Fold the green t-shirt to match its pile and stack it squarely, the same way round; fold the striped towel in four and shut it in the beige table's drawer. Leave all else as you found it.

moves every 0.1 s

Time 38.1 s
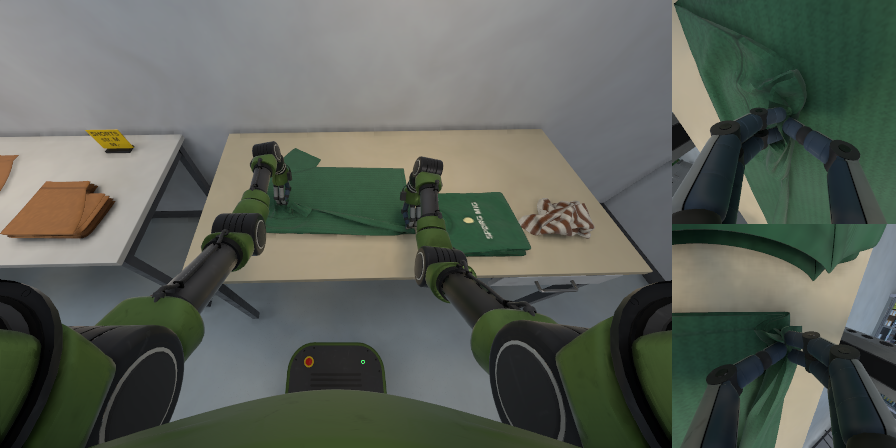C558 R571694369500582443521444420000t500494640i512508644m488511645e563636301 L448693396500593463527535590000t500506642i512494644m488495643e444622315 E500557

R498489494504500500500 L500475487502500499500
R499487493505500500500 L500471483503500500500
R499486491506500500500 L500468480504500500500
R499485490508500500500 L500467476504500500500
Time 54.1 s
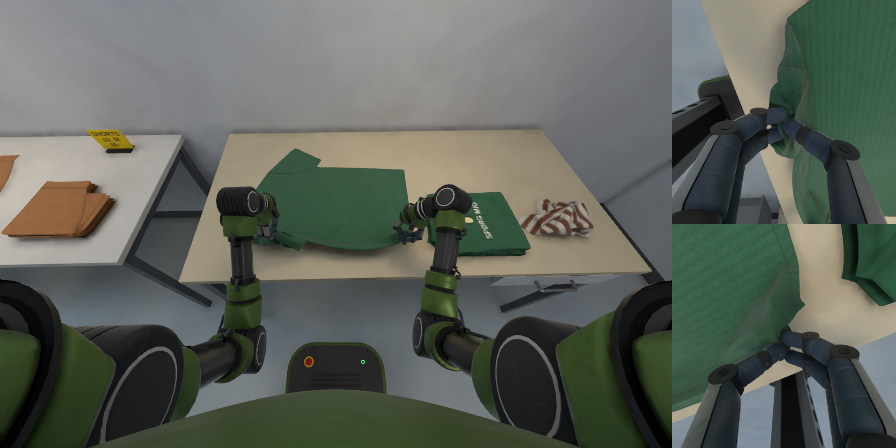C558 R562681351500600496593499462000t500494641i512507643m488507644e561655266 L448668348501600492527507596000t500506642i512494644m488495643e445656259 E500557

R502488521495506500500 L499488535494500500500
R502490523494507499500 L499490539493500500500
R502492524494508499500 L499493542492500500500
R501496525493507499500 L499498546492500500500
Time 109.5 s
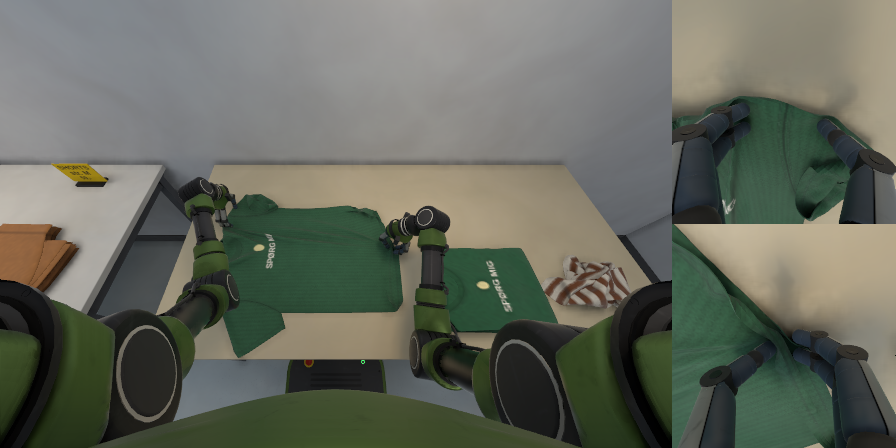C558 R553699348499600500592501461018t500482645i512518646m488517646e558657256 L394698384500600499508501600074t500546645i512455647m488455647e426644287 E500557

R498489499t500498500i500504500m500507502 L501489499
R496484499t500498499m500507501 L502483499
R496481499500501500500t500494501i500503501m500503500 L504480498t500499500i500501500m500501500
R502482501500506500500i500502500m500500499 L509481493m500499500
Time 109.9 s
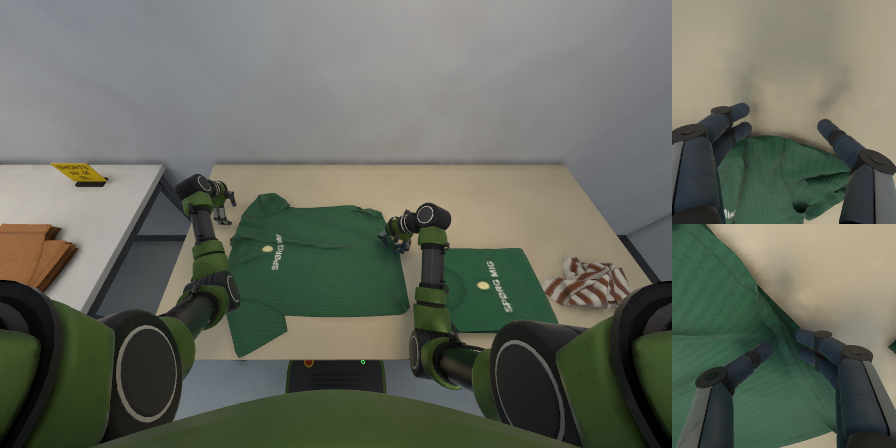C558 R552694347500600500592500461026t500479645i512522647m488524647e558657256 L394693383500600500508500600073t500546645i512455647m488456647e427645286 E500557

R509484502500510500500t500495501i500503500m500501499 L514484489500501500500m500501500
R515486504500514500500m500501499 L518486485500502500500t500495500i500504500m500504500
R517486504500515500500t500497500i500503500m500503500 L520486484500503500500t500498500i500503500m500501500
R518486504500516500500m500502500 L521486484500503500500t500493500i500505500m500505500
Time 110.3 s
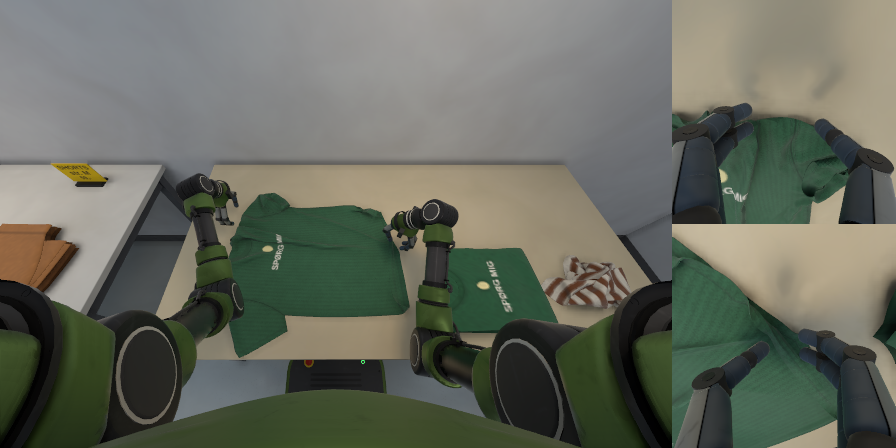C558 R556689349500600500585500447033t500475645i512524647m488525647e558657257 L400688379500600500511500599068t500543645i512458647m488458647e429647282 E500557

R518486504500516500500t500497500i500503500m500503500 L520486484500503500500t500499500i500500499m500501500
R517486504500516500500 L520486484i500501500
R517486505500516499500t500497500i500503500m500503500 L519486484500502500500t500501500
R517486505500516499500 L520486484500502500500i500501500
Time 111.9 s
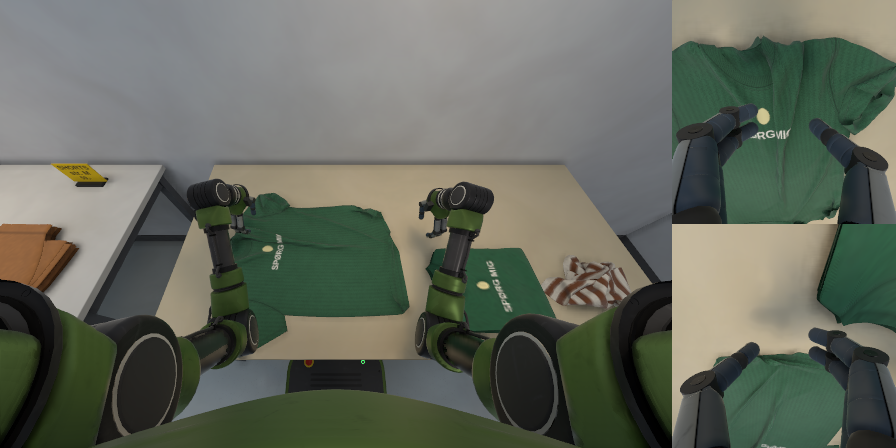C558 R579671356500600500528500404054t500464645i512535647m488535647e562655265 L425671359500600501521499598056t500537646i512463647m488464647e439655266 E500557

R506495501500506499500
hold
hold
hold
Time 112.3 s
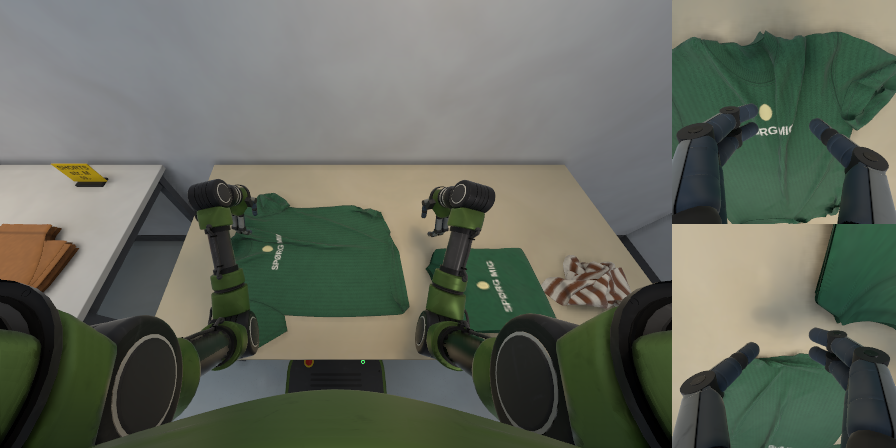C558 R580670356501600500524499403054t500464645i512535647m488535647e563655266 L427670358500600501522499598056t500537646i512464647m488464647e440655265 E500557

hold
hold
B497503500
B489512499
B477523498
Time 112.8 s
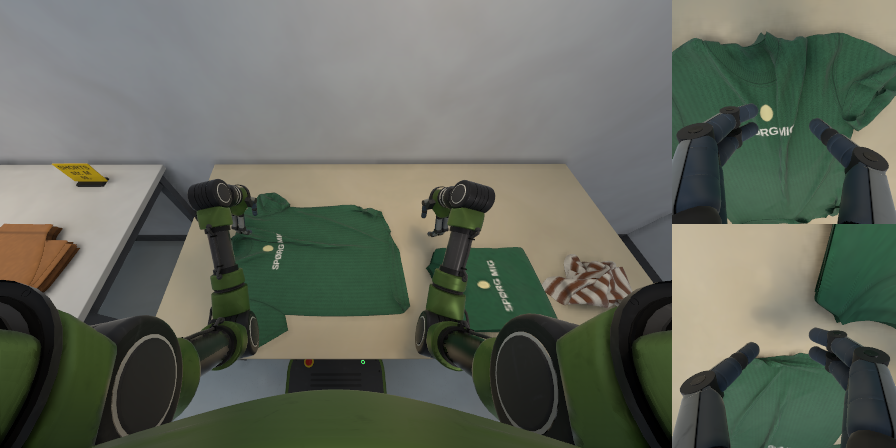C558 R579671356500600499524499403054t500464645i512535647m488535647e561655264 L426670357499600501522500598056t500537646i512464647m488464647e438655264 E500557

B467533498
B460538498
B459540498
B461538498
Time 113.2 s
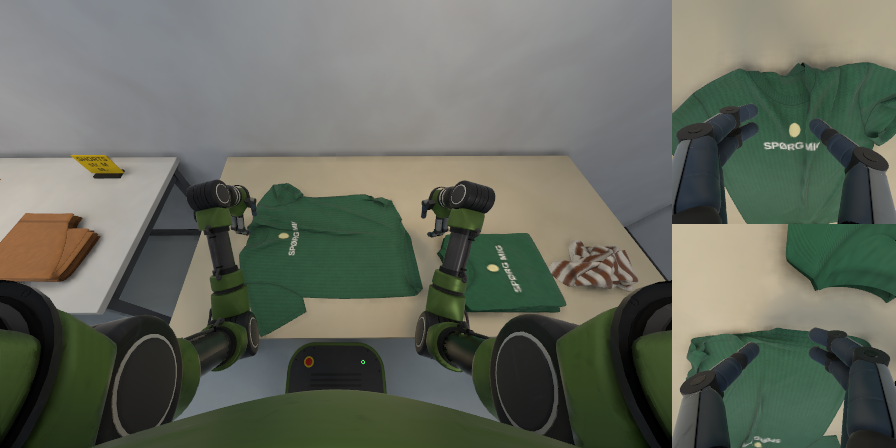C558 R580670356501600500524500403054t500464645i512535647m488535647e563655266 L427670358500600501522499598056t500537646i512464647m488464647e441655266 E500557

B469532498
B478522498
hold
R503502501500500501500
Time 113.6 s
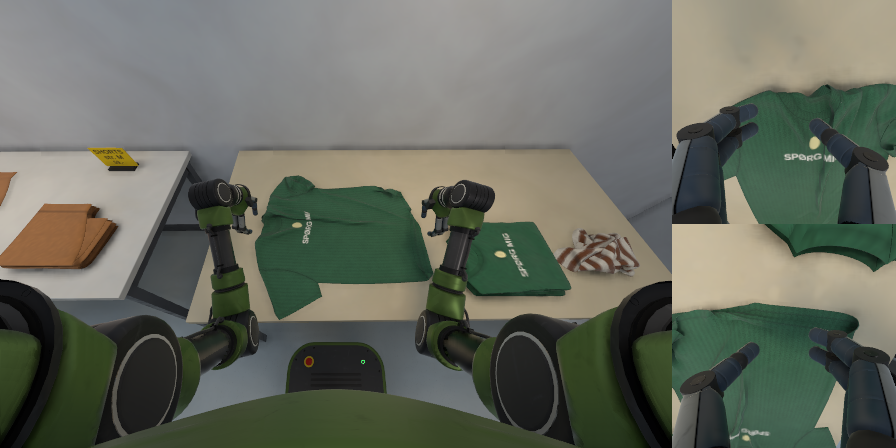C558 R581670357501600500524500403054t500464645i512535647m488535647e565655267 L428670359500600501522499597056t500537646i512464647m488464647e442655267 E500557

hold
hold
hold
hold
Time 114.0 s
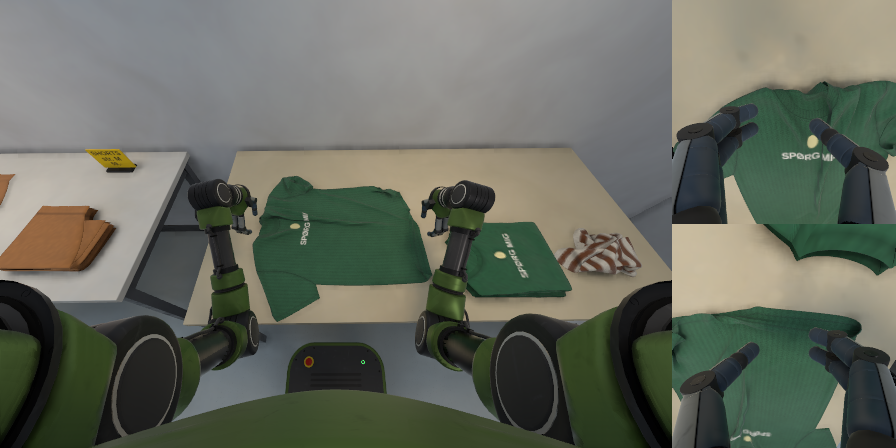C558 R579671356500600500524500403054t500464645i512535647m488535647e562655265 L426670358500600501522499598056t500537646i512464647m488464647e439655265 E500557

hold
hold
hold
hold
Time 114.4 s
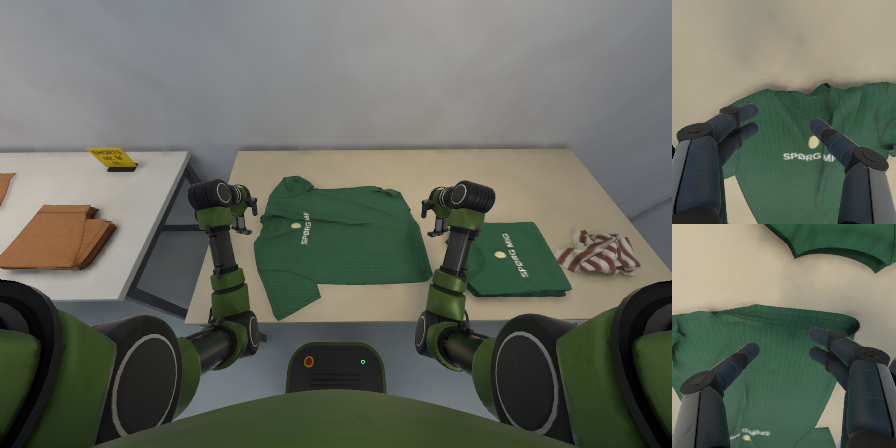C558 R580671356500600500524500403054t500464645i512535647m488535647e563655266 L427670358500600501522499597056t500537646i512464647m488464647e440655266 E500557

hold
hold
R498508493500501500500 L502508491500499500500
R497517488500502500500 L505517485500498500500
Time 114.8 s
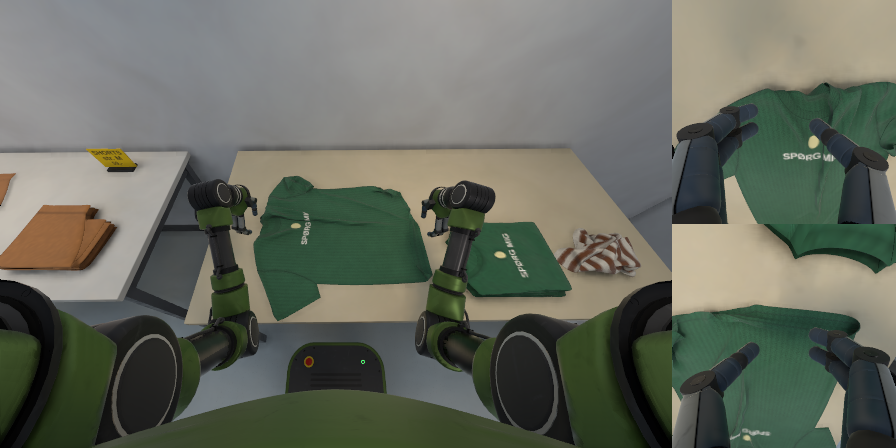C558 R580671356500600500524500403054t500464645i512535647m488535647e563655265 L427671358500600501522499598056t500537646i512464647m488464647e440655265 E500557

R496525483500504500500 L507525479
R496526482500504500500 L508526477500497500500
R496526481500504500500 L507527477500497500500
R496527482501504500500 L508527477500497500500
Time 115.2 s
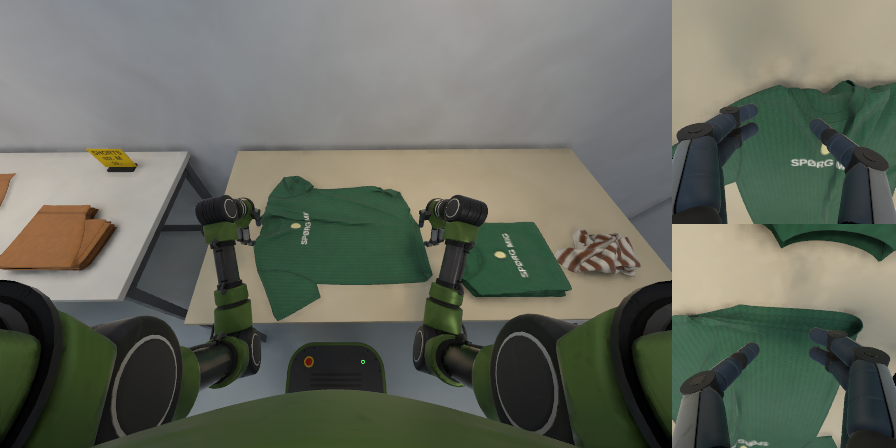C558 R578679351500600500520500402054t500464645i512535647m488535647e560657257 L429679351500600501519499598056t500537646i512464647m488464647e443657255 E500557

R496527482501504500500 L508528477500497500500
R496527482501504500500 L508527477500497500500
R496527481500504500500 L508527477500497500500
R496526482500503500500 L507526478
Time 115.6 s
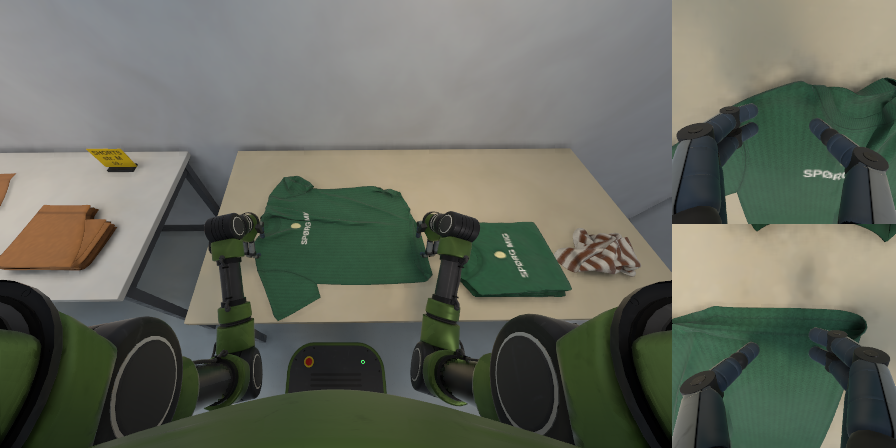C558 R577688345500600500516500401054t500464645i512535647m488535647e557658248 L432689344500600501516499599056t500537646i512464647m488464647e445658245 E500557

R497523487500502500500 L505523484500498500500
R498518493 L503519491
R500515498 L501515497
R500513499 L500513499
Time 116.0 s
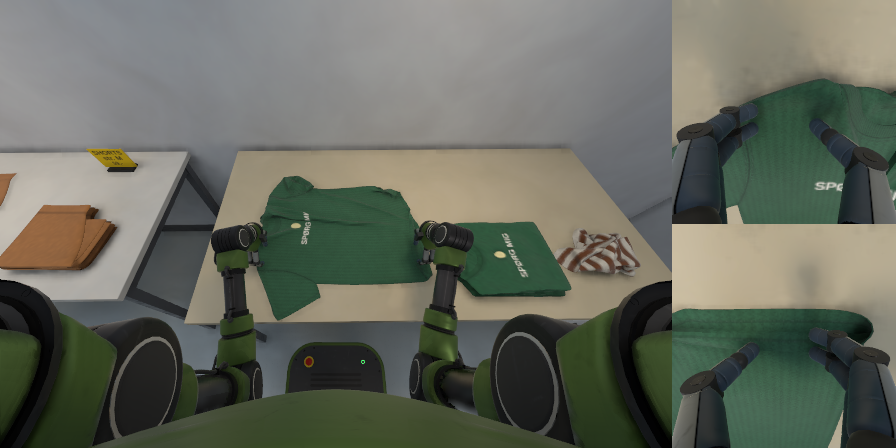C558 R576695342500600500514500401054t500464645i512535647m488535647e556658243 L433696340500600500514500599056t500537646i512464647m488464647e446658239 E500557

R500509499 L500509499
L500504499
hold
hold
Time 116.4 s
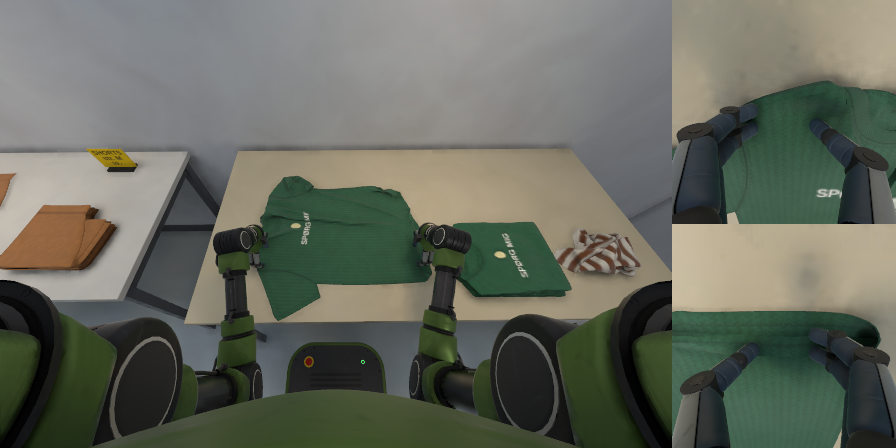C558 R576698342500600500514500401054t500464645i512535647m488535647e556658243 L433698340500600500514500599056t500537646i512464647m488464647e446658239 E500557

hold
Rm500501500
L499499499
hold
L499499499
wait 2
R500500499 L500500500
R500501499 L500501500
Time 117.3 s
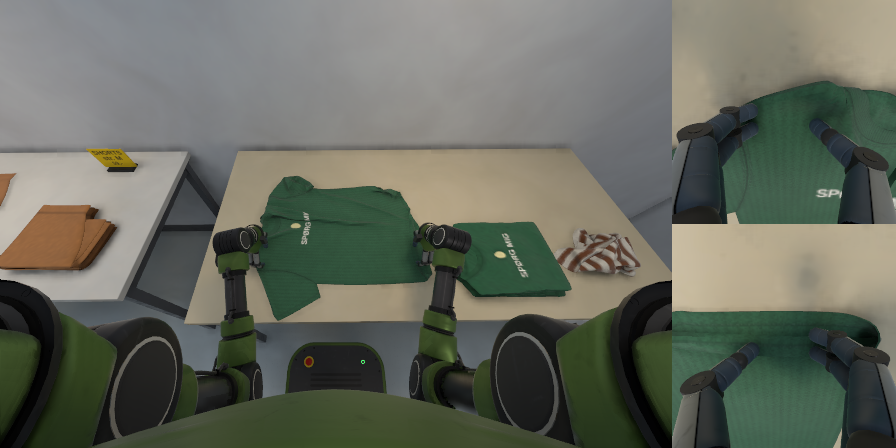C558 R576698342500600500514500401054t500464645i512535647m488536647e556658243 L433698340500600500514500599056t500537646i512464647m488464647e446658239 E500557

R500502499 L500502499
R500503499m500501500 L500503499
R500503499
hold
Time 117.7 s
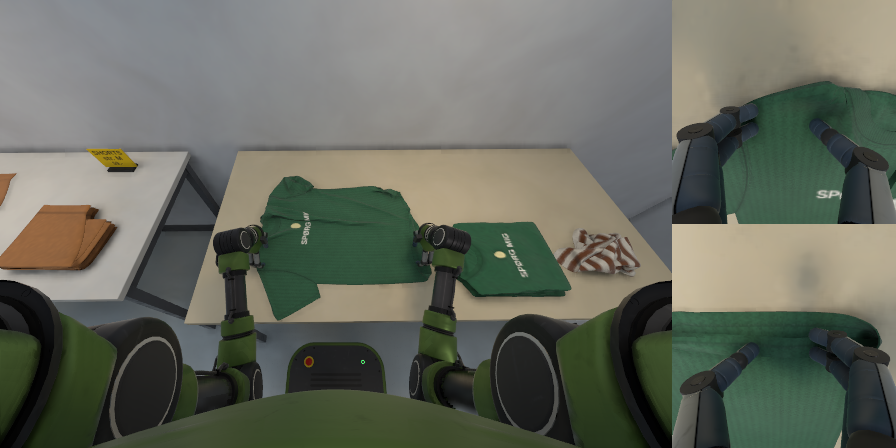C558 R576698342500600500514500401055t500464645i512535647m488535646e556658243 L433698340500600500514500599056t500537645i512464646m488464647e446658239 E500557

Rt500504499i500497499m500498500 Lt500496500i500503500m500503500
Rt500512498i500491499m500492499 Lt500486497i500510498m500511498
Rt500519496i500486498m500486498 Lt500477494i500517497m500518497
Rt500518496i500486498m500485498 Lt500478493i500518496m500518496
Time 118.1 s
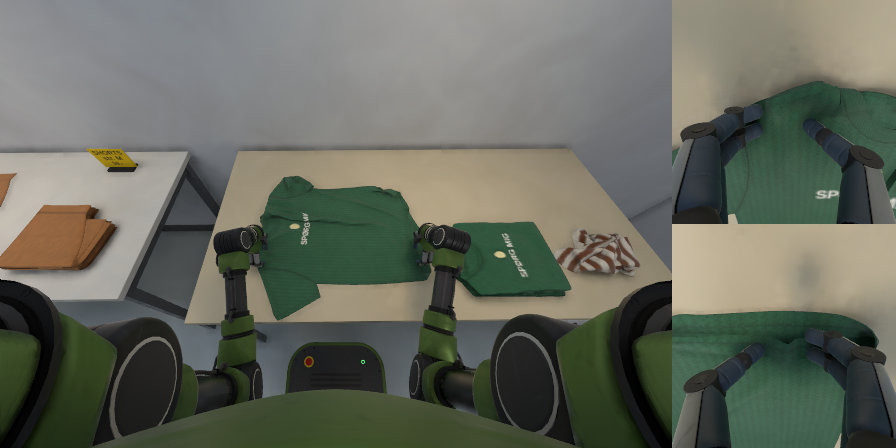C558 R576698342500600500514500401039t500473644i512528646m488530645e556658243 L433699340500600500514500599036t500526643i512472645m488473645e446658239 E500557

Rt500513497i500488498m500487499 Lt500486497i500513498m500513498
R500501500t500505500i500494499m500493500 L500500500t500497501i500506500m500506500
Rt500500502i500497501 L500500500t500502504i500501502m500501502
R500501500t500498502i500500501m500499501 L500501500t500504503
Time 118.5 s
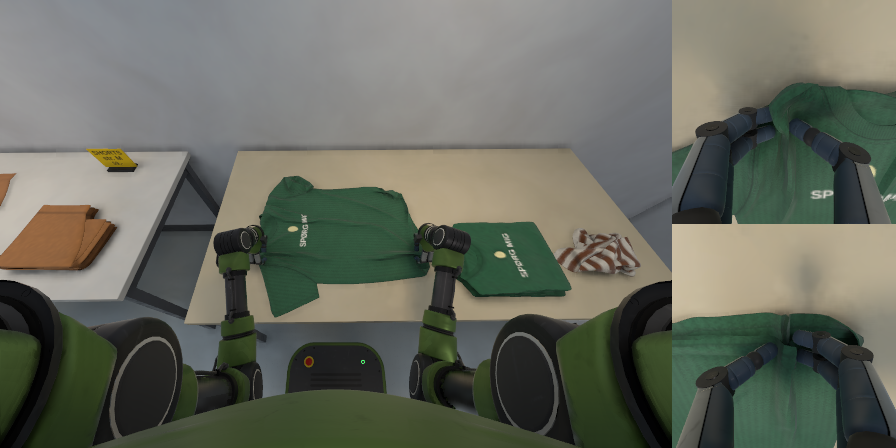C558 R576699342500600500514500401017t500484642i512518644m488519644e556658243 L433699340500600500514500599014t500514642i512484644m488484644e446658239 E500557

R500502499t500497502 Li500499502
Rt500497502i500501501m500501502 L500502499t500502501
Rt500497502 Lt500503501i500498501m500499501
Rt500497502i500501501 Li500498501m500498501
R500502500t500496501i500502500m500502501 Lt500503501i500497501
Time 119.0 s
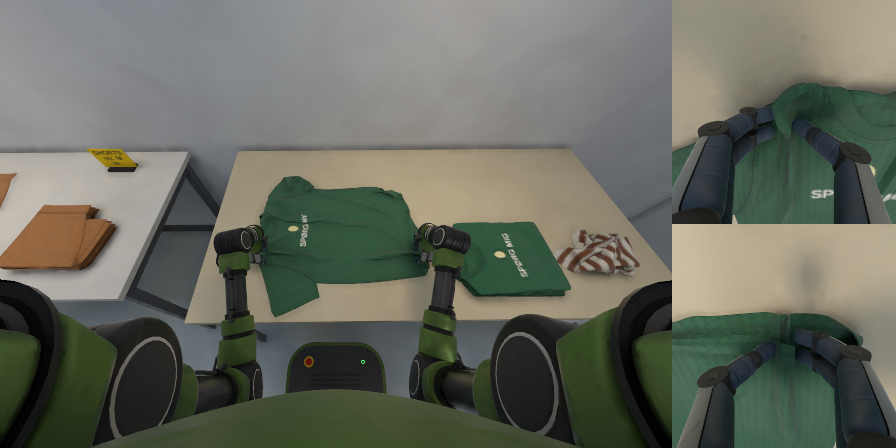C558 R576699343500600500514500401019t500483644i512519646m488518645e556658243 L433699341500600501514499599017t500518643i512483645m488483645e446658240 E500557

Rt500493501i500505500m500505501 Lt500506502i500493502m500494502
Rt500490502i500508501m500509502 Lt500510502i500490502m500490502
Rt500490502i500508501m500509502 L500502499t500511502i500489502m500489502
R500502499t500491502m500510502 L500502499t500510501i500490501m500489501
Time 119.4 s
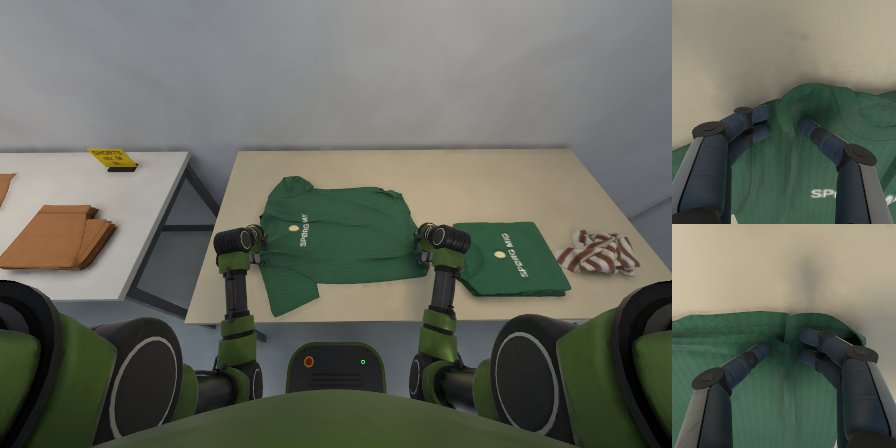C558 R576698343500600501514501401032t500475645i512526647m488523646e556658243 L433698341500600501514499599032t500526645i512477646m488477646e446658240 E500557

Rt500492501m500509501 Lt500508501i500491501m500490501
Rt500493501m500509501 Lt500506501i500492501m500492501
R499502499t500494500 L500502499m500494501
Rt500503499i500497499m500499500 Lt500496499i500502500m500502500
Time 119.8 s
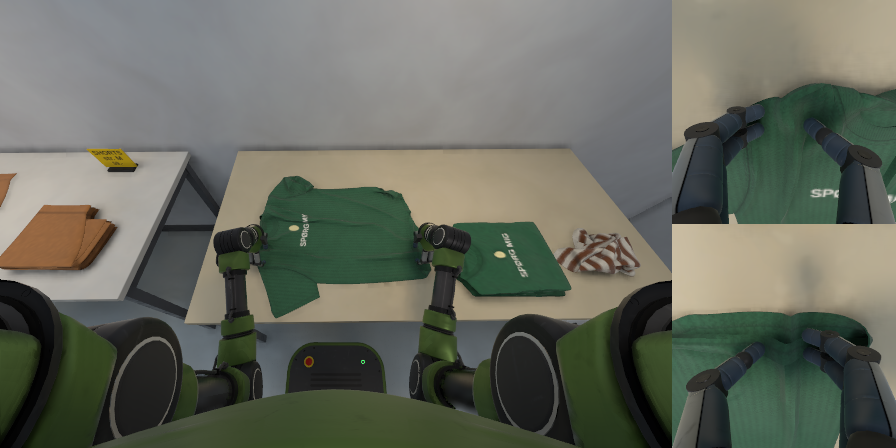C558 R576698343500600501514501401042t500469645i512528647m488529646e556658243 L433698341500600501514499599043t500531646i512470646m488471646e446658240 E500557

Rt500512497i500491498m500491499 Lt500484496i500512498m500512498
Rt500522493i500484495m500483496 Lt500473490i500521494m500521494
Rt500527489i500480493m500478493 Lt500472488i500524493m500523493
R500501499t500522491i500482494m500481494 Lt500481492i500518495m500518495
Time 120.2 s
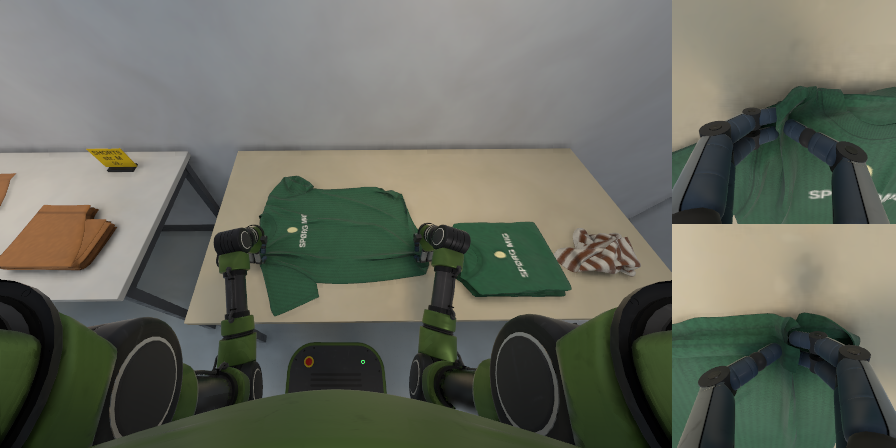C558 R576699342500600500514500401002t500493638i512511641m488512642e556658243 L433699340500600500514500599001t500507637i512489642m488489642e446658239 E500557

Rt500510497i500491498m500490498 Lt500494500i500508499m500508499
R500501499t500501502i500498501m500497501 L500500499t500500503i500503501m500503501
R500502499t500498503i500501502m500500502 L500501499t500502503i500501501m500500501
R500503499t500496504i500502503m500501502 L500502499t500504503i500500501m500499501
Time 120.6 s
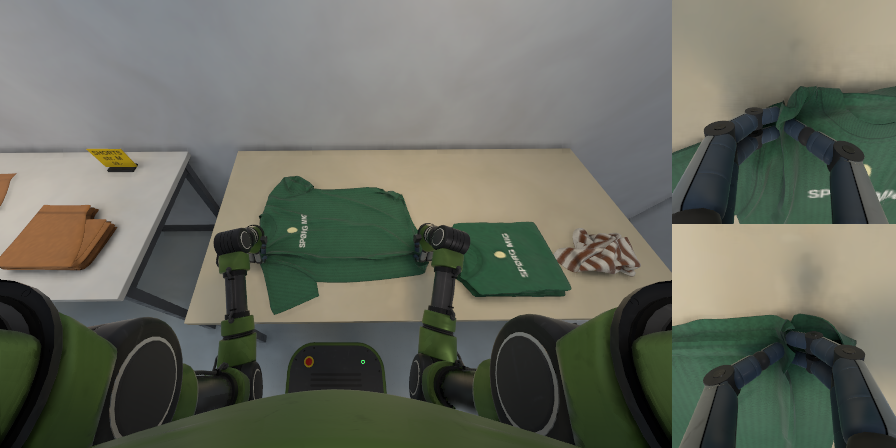C558 R576699343500600500514500401002t500492640i512511643m488511643e556658243 L433699341500600501514499599002t500509641i512489644m488489644e446658239 E500557

R500503500t500495503i500503502m500502502 Lt500504503i500499501m500499502
Rt500495503m500503502 Lt500504503m500498502
Ri500502501m500503502 Lt500504503i500498502
R500503499t500496503i500502501m500503502 L500503500t500504502i500497502m500497502
Rt500493502i500504501m500506502 L500503500t500507502i500495502m500494502
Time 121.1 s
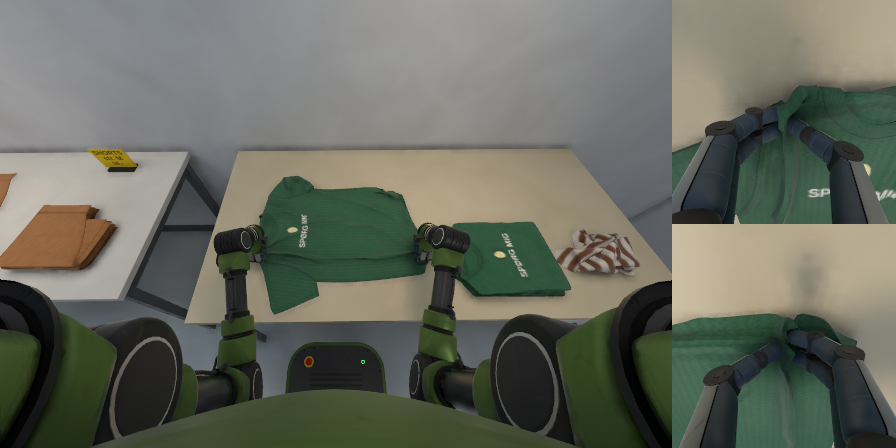C558 R576699343500600501514501401006t500489643i512513645m488511644e556658244 L433699341500600501514499599006t500511643i512489645m488489645e446658240 E500557

R500502499t500490503i500506502m500508503 Lt500509502i500492502m500492502
Rt500489502i500507501m500509502 L500502499t500509502i500491502m500491502
Rt500490503i500506501m500509503 Lt500508501i500491501m500491501
Rt500492502i500505500m500509502 Lt500507501i500492501m500492501
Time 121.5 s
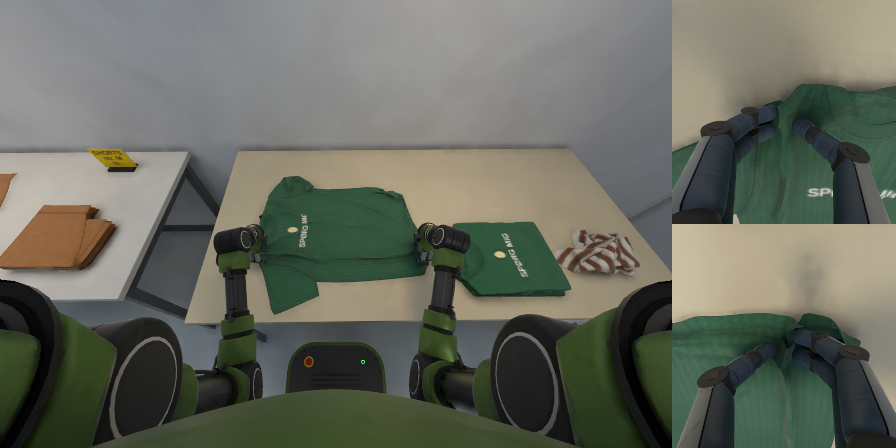C558 R576699343500600501514501401019t500481644i512519646m488516645e556658243 L433698341500600501514499599019t500519645i512483646m488483646e446658240 E500557

R500503499t500493502i500504500m500508502 Lt500506501i500493501m500493501
R500503499i500503501m500508503 Lt500505501i500494501m500494501
Rt500501500i500498500m500500501 L500502499t500498500i500501500m500501500
R500502499t500514496i500489497m500491498 Lt500485495i500512497m500511497
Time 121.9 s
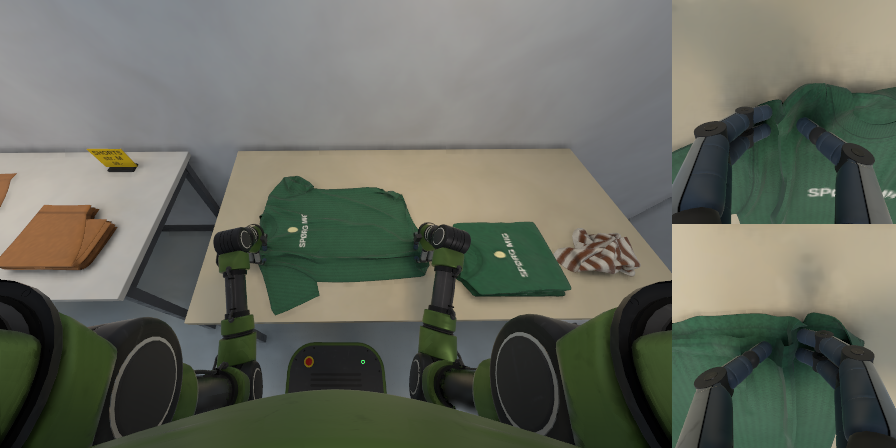C558 R576698343500600501514501401025t500478645i512522647m488519646e556658244 L433698341500600501514499599027t500522645i512479646m488478646e446658240 E500557

Rt500524490i500480493m500482494 Lt500474489i500521493m500520493
Rt500526487i500479492m500480492 Lt500473486i500522491m500522491
R500502499t500519490i500483493m500483493 Lt500481490i500517493m500518493
R500501499t500513494i500489496m500487495 L500500499t500487494i500513495m500513496
